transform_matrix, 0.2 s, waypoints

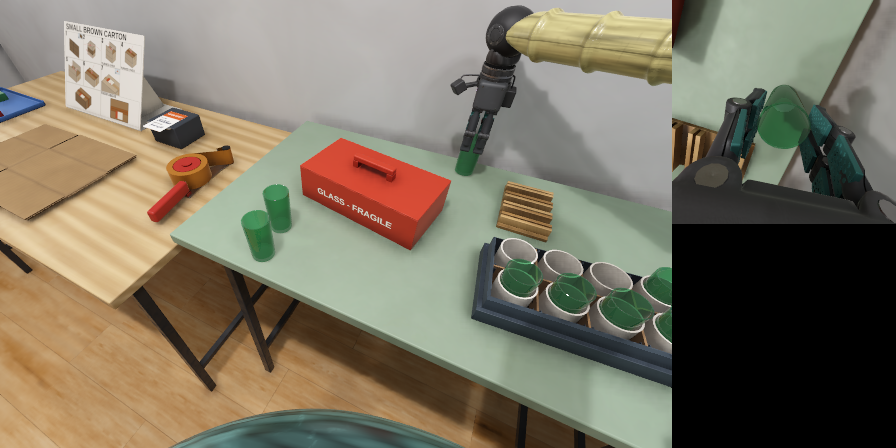R 891 -120 95, -1 0 -100, 99 -13 -1, 49. Base. Camera 129 21 497, 69 19 -70, 26 -96 0
matrix: 0.133 0.991 -0.005 0.891 0.991 -0.133 0.000 -0.120 -0.001 -0.005 -1.000 0.095; gripper: 0.049
base: 0.000 0.000 0.000

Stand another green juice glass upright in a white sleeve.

matrix: 0.133 0.991 -0.004 0.883 0.991 -0.133 0.002 -0.125 0.001 -0.004 -1.000 0.123; gripper: 0.047
